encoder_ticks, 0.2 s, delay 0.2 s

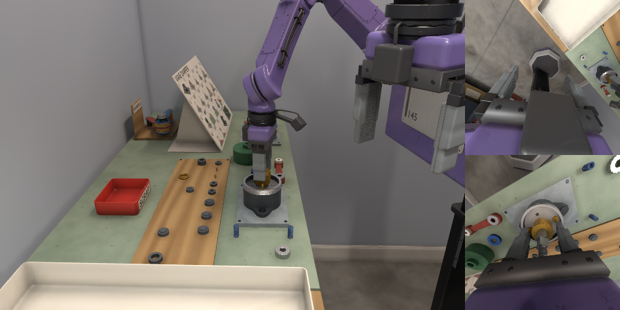R joints 142 20 28 116 -34 -53 89, 442 -153 96, 0 0 -100, 43 91 0, 54. L joints 152 67 60 118 73 134 -158, 374 282 332, 0 0 -100, 38 -92 0, 94. Torso joints 776. Base. Camera 616 648 500, -11 -91 -41, -99 14 -3
3658,2277,2367,3365,1663,1443,3062,54,3779,2816,2736,3388,2879,3573,245,94,776,0,0,2048

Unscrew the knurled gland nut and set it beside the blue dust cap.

3690,2214,2321,3363,1747,1494,3252,32,3779,2815,2736,3387,2880,3573,246,94,776,0,0,2048
